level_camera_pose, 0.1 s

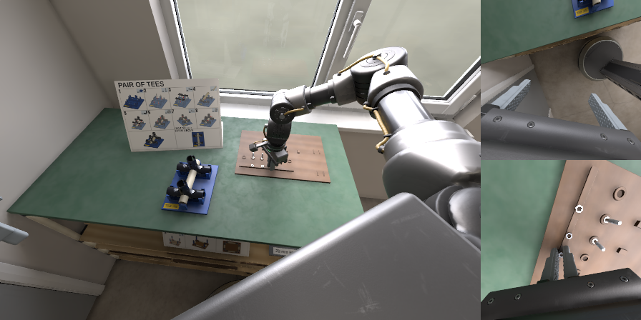R 127 625 479, 0 100 0, -44 0 90, 9. L -420 322 135, 0 100 0, 82 0 -57, 110. Base. Camera 656, 0 77 63, 100 0 0
R532656370500600500456500590009 L395580284500600500582500443110 B500500500

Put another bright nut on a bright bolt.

R530653370500600500456500590006
